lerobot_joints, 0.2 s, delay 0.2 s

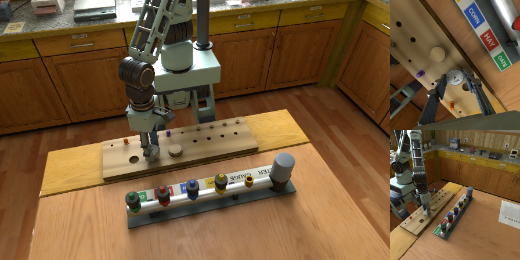R joints -14 28 -43 121 28 42 -114, 404 -157 56, 0 0 -100, 92 -40 0, 48. Torso joints 353. Base. Camera 976 -139 694, -69 15 -71, 23 97 -2
{"j1.pos": -13.7, "j2.pos": 27.6, "j3.pos": -43.1, "j4.pos": 120.6, "j5.pos": 28.1, "j6.pos": 42.1, "j7.pos": -114.2, "grip.pos": 35, "t1.pos": 352.8, "forward.pos": 0.0, "left.pos": 0.0, "turn_left.pos": 0.0}

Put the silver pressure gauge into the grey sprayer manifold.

{"j1.pos": -13.7, "j2.pos": 27.6, "j3.pos": -43.1, "j4.pos": 120.6, "j5.pos": 28.0, "j6.pos": 42.1, "j7.pos": -114.2, "grip.pos": 30, "t1.pos": 352.8, "forward.pos": 0.0, "left.pos": 0.0, "turn_left.pos": 0.0}
